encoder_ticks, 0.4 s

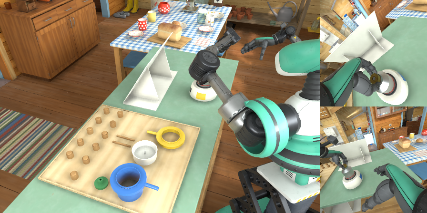R joints 76 40 -30 67 -78 80 -172, 636 -201 202, -27 71 -65, 92 39 4, 96, tips 15 -12 123, 21 106 124, 4 106 125, -13 107 122, -28 104 102. L joints 125 16 -105 75 76 -95 101, 636 79 178, 0 0 -100, -70 -72 0, 25, tips 17 -27 124, 23 -66 125, 6 -67 124, -10 -40 63, -21 -39 56. Torso joints 166. Base. Camera -385 715 858, 73 -27 -63, -35 -94 0
2908,2507,1702,2809,1158,2961,87,96,15,-12,123,21,106,124,4,106,125,-13,107,122,-28,104,102,3472,2226,851,2901,2918,971,3199,25,17,-27,124,23,-66,125,6,-67,124,-10,-40,63,-21,-39,56,166,0,0,2048

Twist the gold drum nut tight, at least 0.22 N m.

2909,2507,1701,2808,1157,2961,87,96,15,-12,123,21,106,124,4,106,125,-13,107,122,-28,104,102,3458,2358,892,3033,2879,1152,2906,9,16,-57,112,22,-52,121,6,-53,119,-10,-40,59,-21,-40,54,166,0,0,2048
